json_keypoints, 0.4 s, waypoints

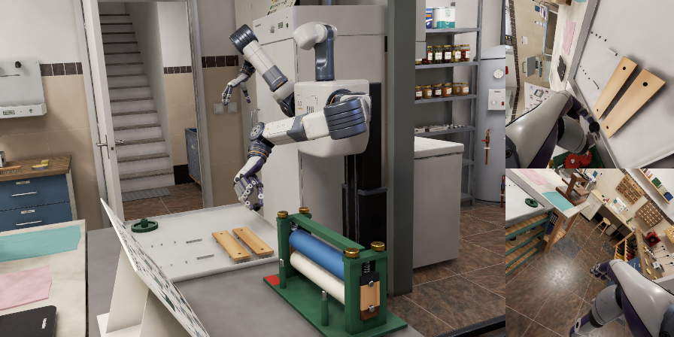R 193 -596 380, 0 0 -100, 100 0 0, 96, tips 15 -12 123, 21 106 124, 4 106 125, -13 107 122, -28 104 102. L 469 293 128, -12 55 -83, -99 0 14, 8, tips 16 -29 124, 16 -59 125, 7 -45 62, -10 -43 56, -22 -42 51. Base. Camera 914 1488 501, -34 -92 -20, -93 36 -6
{"right": {"points": [193.2, -595.6, 499.7, 135.3, -595.7, 379.6, 251.3, -595.7, 379.7], "thumb": [14.9, -12.0, 123.1], "index": [21.1, 105.6, 124.2], "middle": [3.9, 106.3, 125.3], "ring": [-12.6, 106.7, 121.6], "little": [-28.1, 104.4, 102.2]}, "left": {"points": [483.0, 227.0, 227.9, 455.0, 292.7, 130.5, 482.9, 292.6, 126.5], "thumb": [15.7, -28.8, 124.0], "index": [15.9, -58.9, 125.2], "middle": [6.9, -45.1, 62.4], "ring": [-10.5, -42.8, 55.9], "little": [-21.9, -41.8, 50.7]}, "base": [0.0, 0.0, 0.000]}

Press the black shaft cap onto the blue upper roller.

{"right": {"points": [193.3, -595.7, 499.4, 135.3, -595.7, 379.4, 251.3, -595.7, 379.4]}, "left": {"points": [485.6, 343.1, 177.0, 459.8, 443.5, 115.8, 479.5, 444.4, 112.2], "thumb": [18.8, -55.5, 114.0], "index": [20.6, -33.2, 113.3], "middle": [6.9, -45.1, 62.3], "ring": [-10.7, -43.1, 55.8], "little": [-21.4, -41.8, 50.5]}, "base": [0.1, 0.0, 0.000]}
